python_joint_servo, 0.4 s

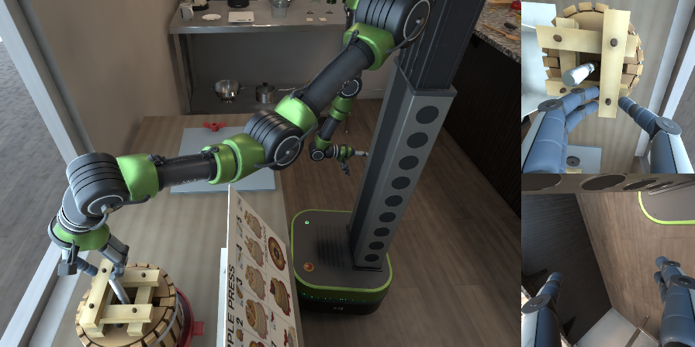R joints -10 -8 28 7 -109 10, -72 -235 588, -75 -13 -64, 65 -7 -75, 126, tips 0 -75 146, 12 74 147, -12 74 147. L joints 41 54 54 21 -76 145, 643 668 1036, -4 0 -100, 99 11 -4, 27, tips 0 23 144, 12 -21 146, -12 -21 147. Torso joints 647. Base. Camera 310 998 1604, 6 -74 -67, -100 -7 0
right.servo_j([-0.169, -0.147, 0.490, 0.117, -1.901, 0.179])
right.gripper.move(0.126)
right.move_thumb(0.000, -0.075, 0.146)
right.move_index(0.012, 0.074, 0.147)
right.move_middle(-0.012, 0.074, 0.147)
left.servo_j([0.720, 0.938, 0.936, 0.367, -1.318, 2.536])
left.gripper.move(0.027)
left.move_thumb(0.000, 0.023, 0.144)
left.move_index(0.012, -0.021, 0.146)
left.move_middle(-0.012, -0.021, 0.147)
torso.move(0.647)
base.move(0.000, 0.000, 0.000)

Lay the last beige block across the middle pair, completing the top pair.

right.servo_j([-0.167, -0.147, 0.490, 0.115, -1.902, 0.178])
left.servo_j([0.641, 0.784, 1.344, 0.347, -1.549, 2.639])
left.gripper.move(0.032)
left.move_thumb(0.000, 0.025, 0.145)
left.move_index(0.012, -0.024, 0.146)
left.move_middle(-0.012, -0.025, 0.147)
